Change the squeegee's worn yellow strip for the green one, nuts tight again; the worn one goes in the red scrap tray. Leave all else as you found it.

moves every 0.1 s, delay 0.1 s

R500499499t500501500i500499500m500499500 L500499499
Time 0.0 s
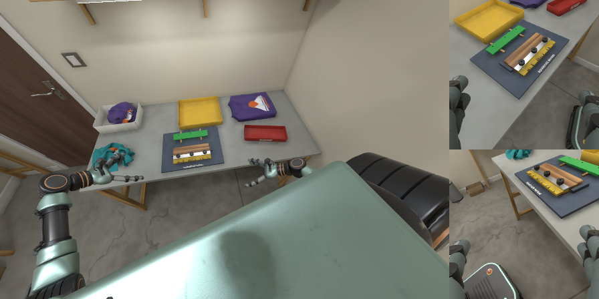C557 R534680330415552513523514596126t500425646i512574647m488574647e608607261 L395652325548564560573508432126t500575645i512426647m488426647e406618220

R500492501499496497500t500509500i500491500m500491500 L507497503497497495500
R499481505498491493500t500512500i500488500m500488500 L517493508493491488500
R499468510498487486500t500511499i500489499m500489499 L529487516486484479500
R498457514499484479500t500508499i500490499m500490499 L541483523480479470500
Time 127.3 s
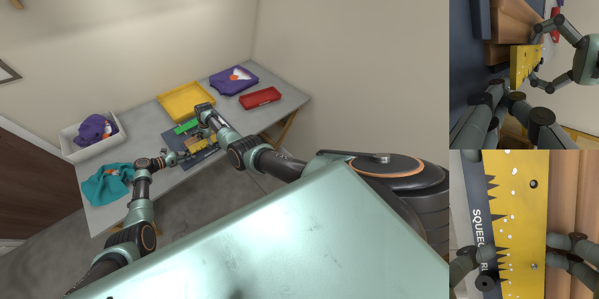C557 R473678375492599493440501580049t500463635i512529631m488529630e518601312 L457669353574537556530407522000t500477640i512477657m488476658e439619250

Rt500527489i500484493m500484494 Li500508500m500504499
Rt500529487i500481491m500481492 Lm500504500
Rt500527487i500479492m500480492 Lt500493494i500507500
Rt500526485i500479492 Lt500489490i500505500
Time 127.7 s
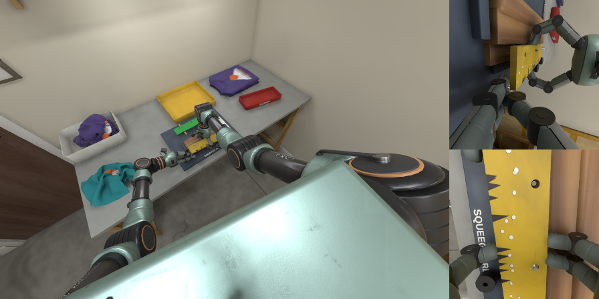C557 R473678374492599493440501580045t500467634i512529630m488529629e518601312 L457669353574537556530407522000t500477640i512474658m488475658e439619250

Lt500489491
Lt500492494i500505499
Lm500505500
Li500506499
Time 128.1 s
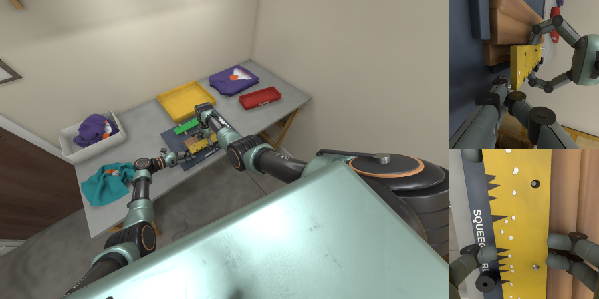C557 R473678374492599493440501580045t500467633i512529630m488529629e518601312 L457669353574537556530407522000t500478641i512474658m488475658e439619250

Lt500490493i500507498
R501497498 L501499498i500507498m500507499
Lt500492494i500504498
Lt500491493i500508498m500506500
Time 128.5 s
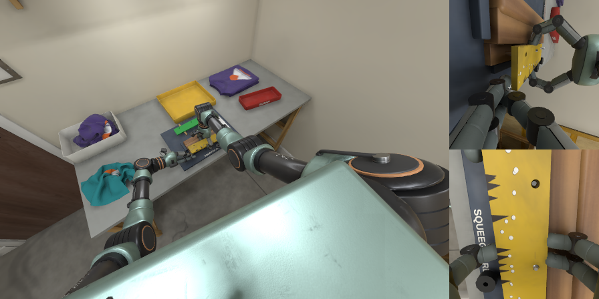C557 R473678374492599493440501580045t500467633i512529630m488529629e519602312 L457669353574537556530407522000t500476640i512476657m488475658e439619250

R501498499 L501499499i500508499m500504500
hold
L498498497t500492494
L492498493i500508500m500507499
R501497499502500497500 L487494490t500493496i500510499
R500495499507500492500 L485484492499500501500t500491494i500509499
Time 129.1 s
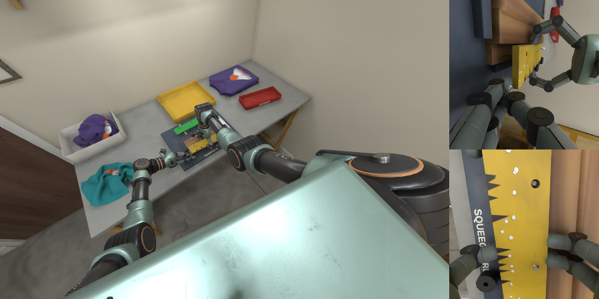C557 R473678374492599493440501580045t500467633i512529630m488529629e518602312 L456669352574537556530407522000t500476640i512476657m488473658e438620249

R500492498508500490500 L485473494498500503500t500492494i500507500m500504499
R501489498 L485465495497500503500t500493494m500505499
R501489498 L484462496497500503500t500494495
R501489499 L483460497497500504500t500493494i500510499m500505500
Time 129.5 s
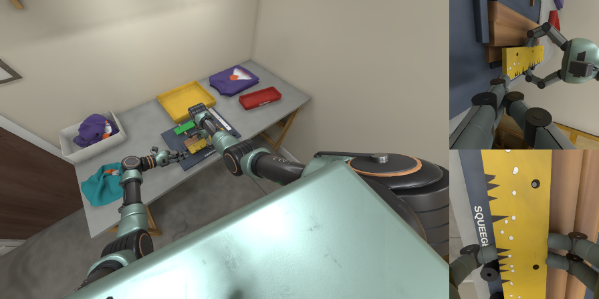C557 R474675375503600501440501580045t500467633i512529630m488529630e516603308 L448657349573542554533409525000t500476641i512474658m488475657e436622244

R501487500 L484460497498500504500t500493495i500510499m500505500
R503483500500500502500 L485461497498500503500t500492494i500507499
R506482501500500504500 L486465497498501503500i500505499m500505500
R510484502499500507500 L490473498498501502500t500493494i500504500
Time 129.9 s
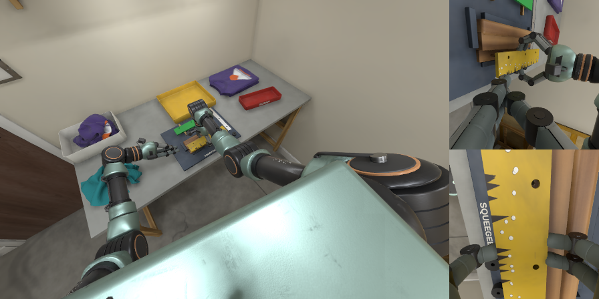C557 R474669375500600501440500580045t500467633i512529630m488529630e517605307 L441641348570548553538412529000t500476641i512475658m488475658e432621245

R510488503499500507500t500526487m500479491 L495484498499500501500t500493493m500505500
R506494502499500504500 L498492499m500505500
Lt500493494i500506500
Lt500491493i500507499m500507499
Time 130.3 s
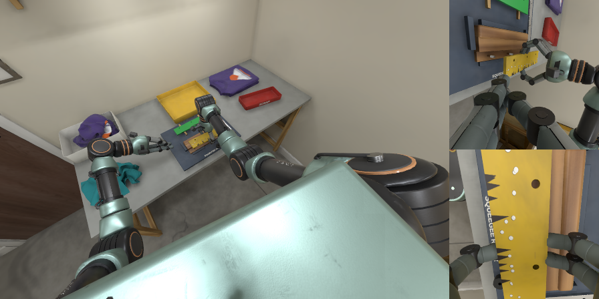C557 R476666376493600499440496580045t500467633i512529630m488529630e520607307 L438635348569550552540413530000t500478640i512474658m488474658e430620246

Lt500490492m500510498
Lt500490493i500508499m500508498
Lm500509498
R502499499 Lm500509497
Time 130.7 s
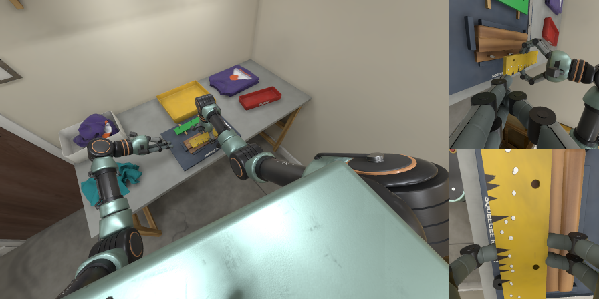C557 R477666376493600499440497580045t500467633i512529630m488529630e520607307 L438635348569550552540413530000t500478641i512477657m488475658e431620246

Lt500491494
R501499499 Lt500491493m500506498
Lt500490492i500507500m500508498
Lt500489490m500507499
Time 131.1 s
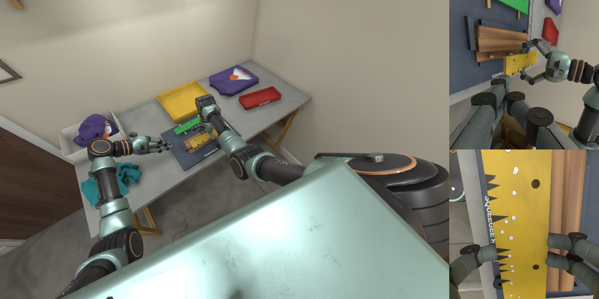C557 R477666376493600499440497580045t500467633i512529630m488529630e521607307 L438635348569550552540413530000t500476640i512474658m488477656e431620246

Lt500491493i500507500m500508499
Lt500490491i500506500m500512498
R502499499500501500500 Lt500491493i500505500m500508500 B500499502
Lt500489491i500506499m500507500 B500498503
R503498498500501500500 Lt500492494m500509499 B500497505
R504498498500501500500 Lt500489492i500505499m500508500 B500496506
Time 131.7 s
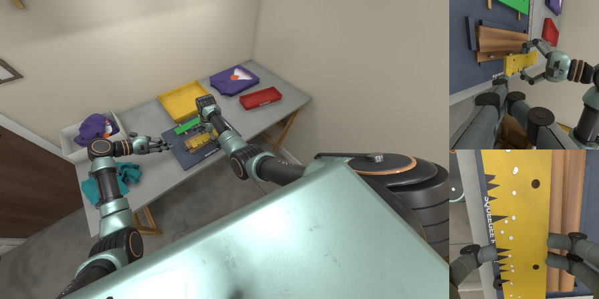C557 R477666376493600499441497581045t500467633i512529630m488529630e521607307 L438635348570550552540413530000t500477641i512474658m488477657e431620246

R505499498500502500500 Lt500488491i500506498 B500495507
R505499498 Li500507498 B500494508
R505499498500502500500 Lt500490493i500504499m500504500 B501493510
R506498498500502500500 Li500504499m500505500 B501493511
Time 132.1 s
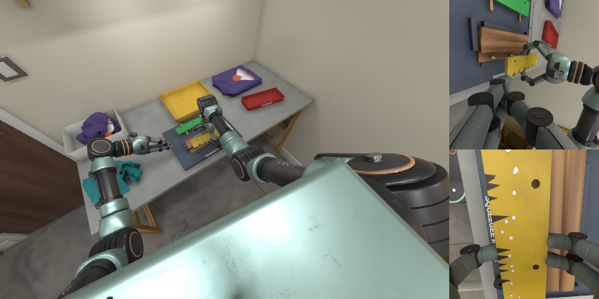C557 R479666376493600499443497582045t500467633i512529630m488529630e522608306 L438635348569550552540413530000t500476641i512476657m488474658e431620246

R507499497500502500500 Lt500489492i500505499 B501492512
R507499497500503500500 Lt500491494m500506499 B500491513
R507498497500503500500 Lt500491494i500505500 B500490514
R508498497500503500500 Li500507500m500507498 B500490516
